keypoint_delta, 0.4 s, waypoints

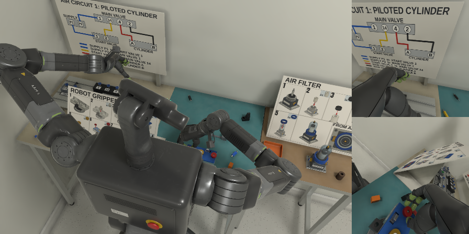R 56 1076 714, 0 100 0, -99 0 15, 18, tips 6 30 123, 26 63 125, 4 62 125, -10 43 56, -22 42 51. L -212 888 996, 57 81 13, 22 0 -98, 96, tips 15 12 123, 21 -106 124, 4 -106 125, -13 -107 122, -28 -104 102. Base. Camera 1159, 0 77 64, 100 0 0

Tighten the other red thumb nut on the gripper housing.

R500500500513500498487500501t508493501i499506500m501507500r501497507l501497505 L500500500500500500500500500 B500500500
